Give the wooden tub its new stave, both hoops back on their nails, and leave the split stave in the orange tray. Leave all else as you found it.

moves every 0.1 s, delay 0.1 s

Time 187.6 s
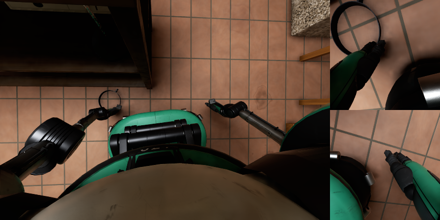C594 R577689234474573437529568567030t556604574i527643597m504653602r483645598l461623585e607566206 L436724226523569432526428436016t556396574i527355595m504376621r483354596l460378585e436591226 E492562

Lm501491495r499502503
hold
Li499503504m502491495
Li500504505m502491495r498504505
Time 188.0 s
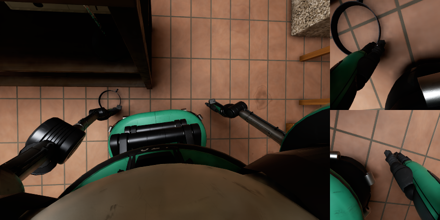C594 R576689234474573437529568567030t556604574i527643597m504653602r483645598l461623585e607566206 L436724226523570432526428435017t556396574i526355595m504374621r483354596l460378585e436591226 E492562

Li501505506r498503503
Li502503504r497500499
Li503501501m502491495r497498497
Li503498497m501491495
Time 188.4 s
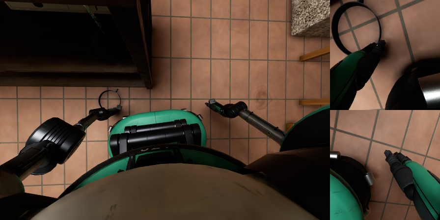C594 R576689234474573437529568567030t556604574i527643597m504653602r483645598l461623585e607566206 L435725226523570432526429435016t556396574i527356597m505375622r482354597l460378585e436591226 E492562

Li503498497r497498497e496500497
L500498500r498498497
L500497501i502498497m500491495r499498497
L500496501i500498497m499491495r499498497
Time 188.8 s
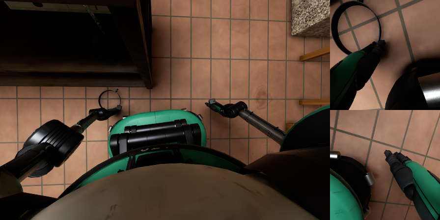C594 R576688234474573437529568567030t556604574i527643597m504653602r483645598l461623585e607566206 L436724226523570432526428435018t556396574i528354594m505373621r481353595l460378585e435591225 E492562

L500495500i499498497m499492495r500498497
Li498498497m498492495r500498497
Li498498497m499492495r501498497
Li499498497m499492495r501498497
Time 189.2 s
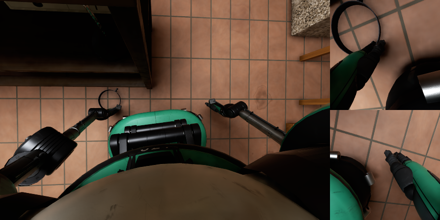C594 R577688234474573437529568567030t556604574i527643597m504653602r483645598l461623585e607566206 L436723226523569432525428436021t556396574i527353592m504367618r482351593l460378585e430591220 E492562

Li500498497m500492494r501498497
Li501498497m502492494r500498497
Li503498497m503492494r499498497
Li503499499m503492494r498498497
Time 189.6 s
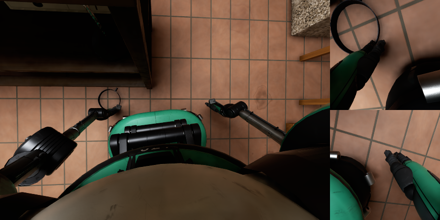C594 R577688234474573437529568567030t556604574i527643597m504653602r483645598l461623585e607566206 L436723226523569432526428436025t556396574i526350589m504363615r483349590l460378585e430591220 E492562

Li503502502m503492494r496500499
Li502504507m502492494r496502503
Li501505508m501492493r496506508
Li499505507m500493493
L501499500i498505507m499493493r497506508
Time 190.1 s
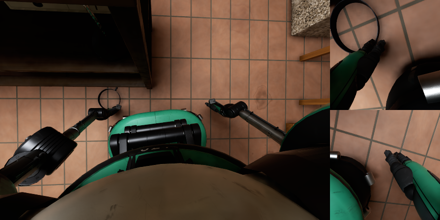C594 R577688234474573437529568567030t556604574i527643597m504653602r483645598l461623585e607566206 L435723226523569432526428436027t556396574i529350588m506358613r481348588l460378585e430591220 E492562

L501497499i498505507m498492493r498506508
L500495499i498505507m498492494r499506508
L500493500i499506507m499492493r501506508
L500493499i501506507m501492493r503506507
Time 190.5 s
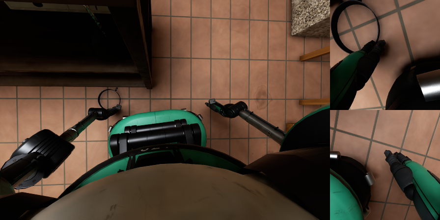C594 R577688234474573437529568567030t556604574i527643597m504653602r483645598l461623585e607566206 L436722226523569432526428436026t556396574i526352591m503359614r480351592l460378585e428590218 E492562

L500492500i502506507m502492493r504506507
L500492500i503505506m503492494r504506507
L500492500i504505506m504492494r502506507
L501492500r499506507
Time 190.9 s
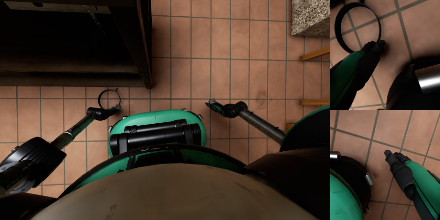C594 R577688234474573437529568567030t556604574i527643597m504653602r483645598l461623585e607566206 L436719226523569431526428436024t556396574i527354593m505361615r484353594l460378585e423589213 E492562

L500493500i501504505m501492493r496506507
L500493500i499504505m498492493r494506507
L500494499i497504505m496492494r494506507
L500496499i496504505m496492494r494506506
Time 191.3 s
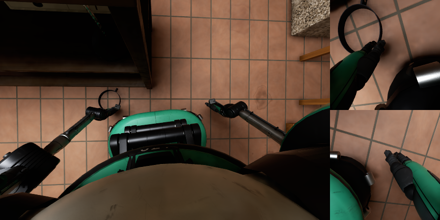C594 R577688234474573437529568567030t556604574i527643597m504653602r483645598l461623585e607566206 L436716226523569431526428436023t556396574i528355594m506362617r484354596l460378585e420588210 E492562

Li496505506r494504504
Li499505506m500496496r495502502
Li502506506m504497497r497502502
L500499501i505506506m507497497r500501501
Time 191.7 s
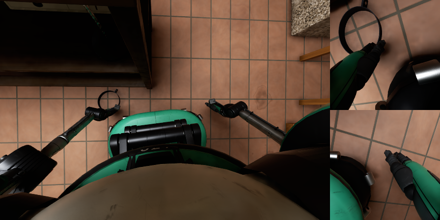C594 R577688234474573437529568567030t556604574i527643597m504653602r483645598l461623585e607566206 L436715226523569431525428436022t556396574i524356596m501362617r480355597l460378585e419587209 E492562

Li506505505r503498498
Li503499499m503494495r504499498
Li499496496m499494494
Lm497500499r501500500
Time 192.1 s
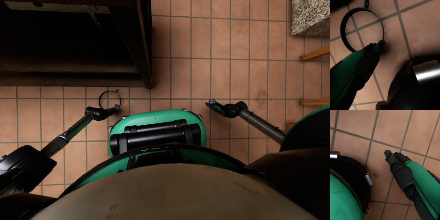C594 R577688234474573437529568567030t556604574i527643597m504653602r483645598l461623585e607566206 L436715226523569432526428436022t556396574i529361601m507358614r481354596l460378585e419587209 E492562

Li498497497m497508506r501500500
Lm498508506r500500501
Lm499508506r500501501
Lm499508505
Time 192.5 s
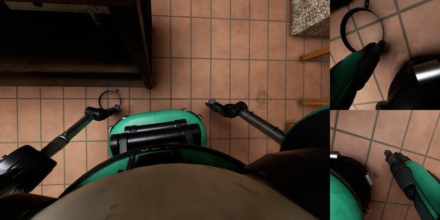C594 R577688234474573437529568567030t556604574i527643597m504653602r483645598l461623585e607566206 L436715226523569432526428436022t556396574i527357597m504362616r483355597l460378585e419587209 E492562

Lm500508505
Lm500508504
Lm500506503
Lm500505502
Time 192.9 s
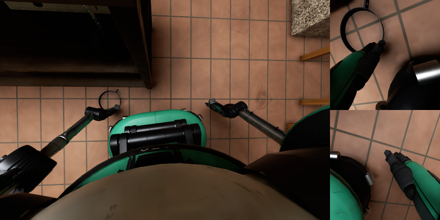C594 R577688234474573437529568567030t556604574i527643597m504653602r483645598l461623585e607566206 L436715226523569432526428436017t556396574i527356597m504371622r482355598l460378585e419587209 E492562

Lm500504501
Lm500503501
Lm500503501
Lm500503501
hold
L500501500m500502500
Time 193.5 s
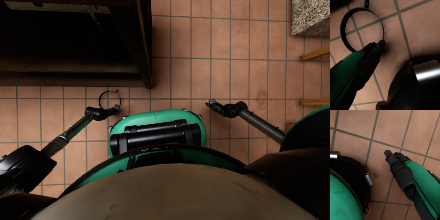C594 R577688234474573437529568567030t556604574i527643597m504653602r483645598l461623585e607566206 L436715226523569432526428436014t556396574i527356597m504379624r482355597l460378585e419587209 E492562

L500502500501500500500m500502500
L500505500502500501500m500502500
L501509500504500502500m500503500
L501512500504500502500m500503500
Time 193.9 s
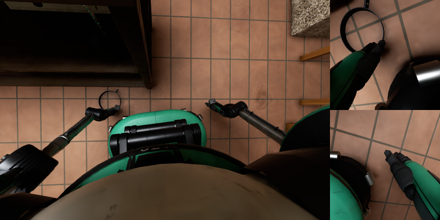C594 R577688234474573437529568567030t556604574i527643597m504653602r483645598l461623585e607566206 L436717226523570433526429435012t556396574i527356597m504382625r482355597l460378585e420588209 E492562

L501513500504500501500m500503500
L500512500504500501500m500503500
L500510500m500503500
L500509500m500503500
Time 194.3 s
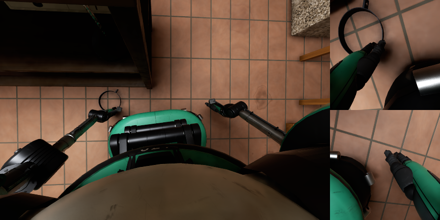C594 R577688234474573437529568567030t556604574i527643597m504653602r483645598l461623585e607566206 L436722226522574437527433431010t556396574i527356597m504386625r482355597l460378585e425590212 E492562

L500508500
L500507499
L500506498
L501504497
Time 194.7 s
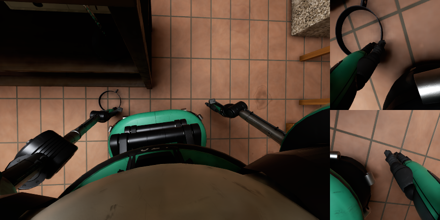C594 R577688234474573437529568567030t556604574i527643597m504653602r483645598l461623585e607566206 L436725226522575437527433431009t556396574i527356597m504388625r482355597l460378585e431591218 E492562

L502503495
L502502493
L503501494
L502501493i500501501
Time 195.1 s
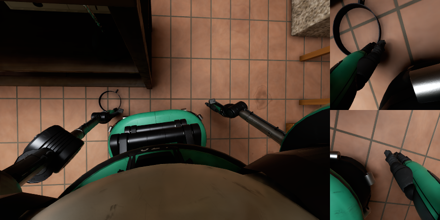C594 R577688234474573437529568567030t556604574i527643597m504653602r483645598l461623585e607566206 L437726224521575437528434430009t556396574i527356596m504388625r482355597l460378585e435592221 E492562

hold
L501500498
L500500499i501502502
hold
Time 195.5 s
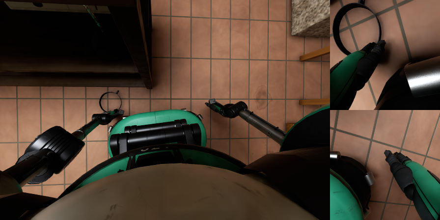C594 R577688234474573437529568567030t556604574i527643597m504653602r483645598l461623585e607566206 L437727223521575437528434431009t556396574i526356597m504388625r482355597l460378585e435592220 E492562

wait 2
Li501500500
Li500499500
hold
L501500500i499500500e504500504
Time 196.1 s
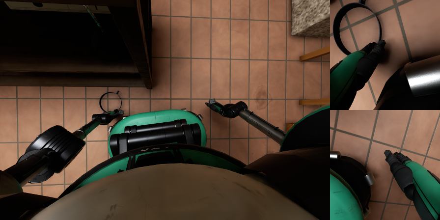C594 R577688234474573437529568567030t556604574i527643597m504653602r483645598l461623585e607566206 L437727223521575437528434431009t556396574i527356597m504388625r482355597l460378585e436592221 E492562

Li499498497e504500504
hold
Li500497497
Li501497497
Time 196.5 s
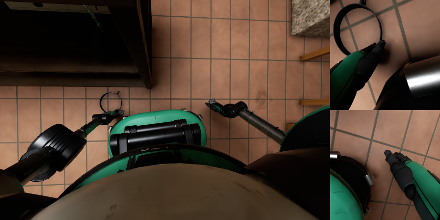C594 R577688234474573437529568567030t556604574i527643597m504653602r483645598l461623585e607566206 L437727223521575437528434430009t556396574i526356597m504388625r482355597l460378585e437592222 E492562

Li501498497
L500499500i501498498
L500498500i501498497
L500497500
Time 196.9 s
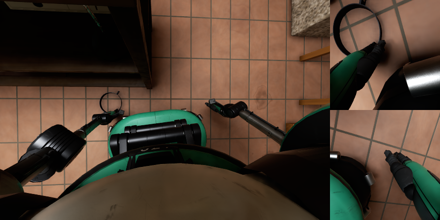C594 R577688234474573437529568567030t556604574i527643597m504653602r483645598l461623585e607566206 L437727223521575437528433431010t556396574i527354594m504388625r482355597l460378585e436592221 E492562

L500498500i500501501
Li499503504
hold
hold
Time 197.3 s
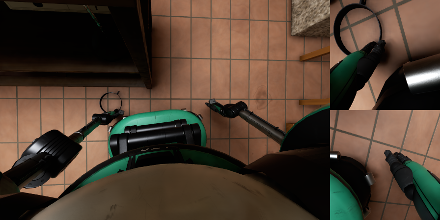C594 R577688234474573437529568567030t556604574i527643597m504653602r483645598l461623585e607566206 L437726222521575437528433431010t556396574i527355595m504388625r482355597l460378585e433592218 E492562

Li499504505r502507507
Li498502503
Li497502503r503507507
Li498503503r503507506
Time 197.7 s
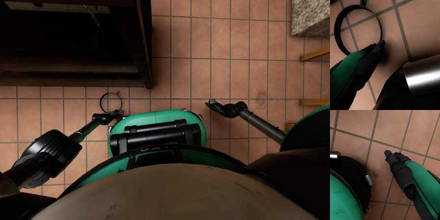C594 R577688234474573437529568567030t556604574i527643597m504653602r483645598l461623585e607566206 L438726223521575437528433431008t556396574i525358599m504388625r484360602l460378585e433592218 E492562

Li498504504r504507506
Lm500499500r503507506
Li499503503m500497499r502507506
Li500503503m499495499r501507505
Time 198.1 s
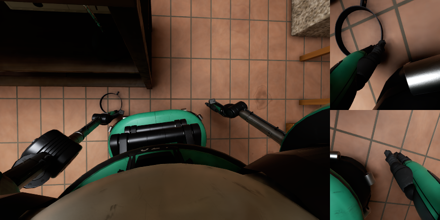C594 R577688234474573437529568567030t556604574i527643597m504653602r483645598l461623585e607566206 L437726223521575437528434430005t556396574i523362603m504391625r487364606l460378585e433592218 E492562

Lm499493498
Li500503503m499491497
Li501503503m499492497
hold
L500500500499500500500
Lm498492497
Lm498491497r500506505
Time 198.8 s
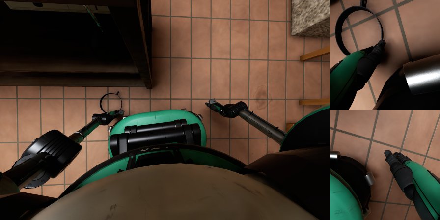C594 R577688234474573437529568567030t556604574i527643597m504653602r483645598l461623585e607566206 L437726223521575437528434430004t556396574i523363605m504391626r487364606l460378585e433592218 E492562

L501499499m498491497
hold
hold
hold
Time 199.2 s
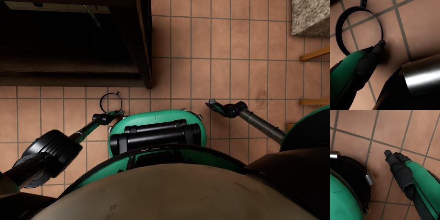C594 R577688234474573437529568567030t556604574i527643597m504653602r483645598l461623585e607566206 L437726223521575438528434430004t556396574i523363605m504392626r487365606l460378585e433592218 E492562

Lm499491497
Lm500491497
hold
hold
Li501503503m501491497
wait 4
L501498500m500491497
L501496500
L500495500m499491497
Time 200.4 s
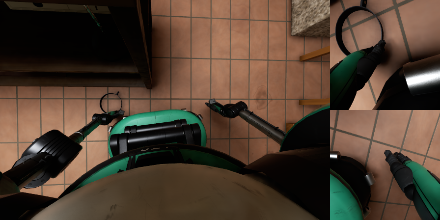C594 R577688234474573437529568567030t556604574i527643597m504653602r483645598l461623585e607566206 L437726223521575437528434430004t556396574i524363605m504391625r487365606l460378585e433592217 E492562

L500494501m499491497
L500494501m499491497
L500493501
L500494500m501498500r500504503
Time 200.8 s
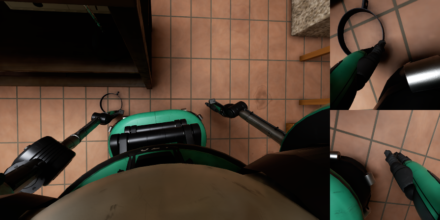C594 R577688234474573437529568567030t556604574i527643597m504653602r483645598l461623585e607566206 L437724223521575437528434430006t556396574i524365607m503385624r488367609l460378585e429591213 E492562

L500494501i501501501m501503502r500505503
L500494500m501507503r501504503
L500494500m500505501r501503502
L499495501m500503500
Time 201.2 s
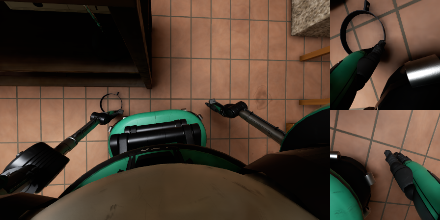C594 R577688234474573437529568567030t556604574i527643597m504653602r483645598l461623585e607566206 L437722223521575437528433431005t556396574i525367608m504386625r488372612l460378585e425590209 E492562

L500496501
hold
hold
L499499500
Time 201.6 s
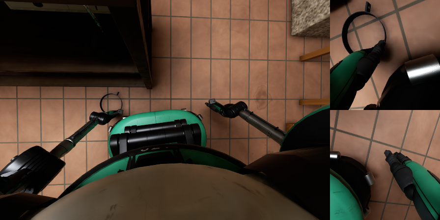C594 R577688234474573437529568567030t556604574i527643597m504653602r483645598l461623585e607566206 L437720224521575437528433431004t556396574i525367608m504389625r489373613l460378585e423589208 E492562

hold
hold
L500500500
Li502492491m500460480r494483486
Li502490490m500463482
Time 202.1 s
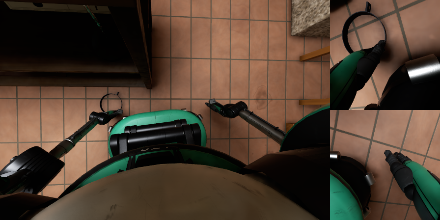C594 R577688234474573437529568567030t556604574i527643597m504653602r483645598l461623585e607566206 L437720224521575437528433431004t556396574i525367608m504389625r489373613l460378585e423589208 E492562

Li501493492m500473485
Li501496495m500490490r498495494
Li500497496m500494494
hold
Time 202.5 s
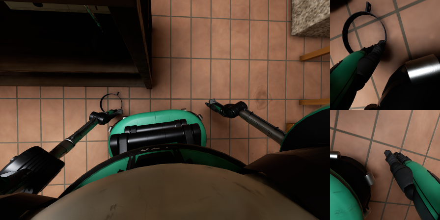C594 R577688234474573437529568567030t556604574i527643597m504653602r483645598l461623585e607566206 L437720224521575437528433431025t556396574i526360602m504352607r483357599l460378585e423589208 E492562

Li500496496
hold
Li501497496
L500499501500499500500i501497497
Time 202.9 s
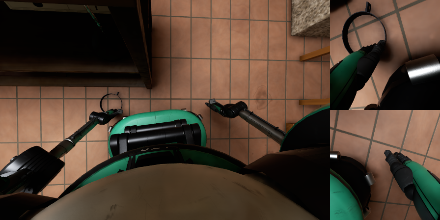C594 R577688234474573437529568567030t556604574i527643597m504653602r483645598l461623585e607566206 L437720224521575437528433431029t556396574i526357599m504347602r482355597l460378585e423589208 E492562

L501498502499497499500i500499499
L502495505498492498500
L504492509497487497500i500501501e493498502
L505490512497483496500
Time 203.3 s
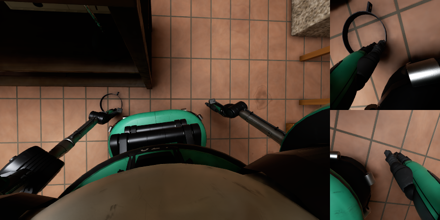C594 R577688234474573437529568567030t556604574i527643597m504653602r483645598l461623585e607566206 L438719225525573437530432433030t556396574i527356597m504347602r482355597l460378585e423589208 E492562

L505490513497482496500
L505489512496481496500
L505489512496481496500
L506489513496480496500
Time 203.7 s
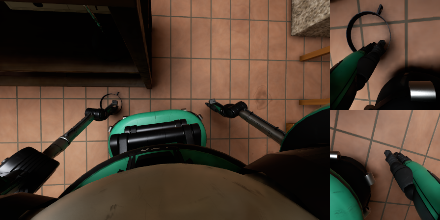C594 R577688234474573437529568567030t556604574i527643597m504653602r483645598l461623585e607566206 L440715230544569442542427445029t556396574i527356597m504347602r482355597l460378585e420588207 E492562

L506489512496480495500
L506488512496481495500
L506489512496481496500
L504491512497481497500
